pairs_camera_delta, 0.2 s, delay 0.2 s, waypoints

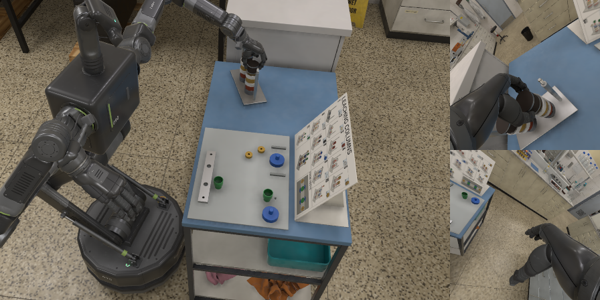R -268 125 1009, -4 65 76, 95 27 -18, 96, tips 15 -12 123, 21 106 124, 4 106 125, -13 107 122, -28 104 102. L 123 -367 1803, -4 65 76, -99 6 -10, 43, tips 15 -17 125, 25 -76 125, 7 -75 125, -10 -43 56, -22 -42 51. Base. Camera 1283, 3 -65 -76

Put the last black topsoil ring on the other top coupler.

R: position x=+0 y=+0 z=+0 rotation rx=+0.1 ry=+0.0 rz=+0.0 | L: position x=+0 y=+2 z=+2 grip=-14 thumb thumb_x=+1 thumb_y=-16 thumb_z=-2 index index_x=-2 index_y=+8 index_z=-2 middle middle_x=+0 middle_y=+7 middle_z=-2 ring ring_x=+0 ring_y=+0 ring_z=+0 little little_x=+0 little_y=+0 little_z=+1 | base forward=-1 left=+0 turn_left=+0.0
